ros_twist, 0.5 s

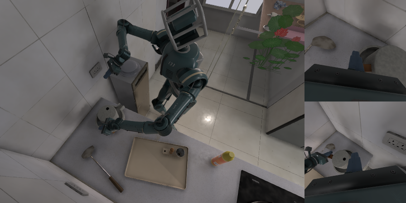R 530 -96 368, 76 5 -65, 7 -100 0, 0. L 682 150 140, 67 -37 -65, -48 -87 0, 0. Base. Camera 468 629 1101, -19 -49 -85, -93 36 0

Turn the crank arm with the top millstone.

right_twist: {linear: {x: -0.001, y: -0.006, z: 0.014}, angular: {x: 0.00, y: 0.00, z: 0.04}}
right_gripper: {position: 0.000}
left_twist: {linear: {x: -0.045, y: 0.026, z: 0.001}, angular: {x: 0.01, y: 0.00, z: 0.43}}
left_gripper: {position: 0.000}
cmd_vel: {linear: {x: 0.000, y: 0.000}, angular: {z: 0.000}}
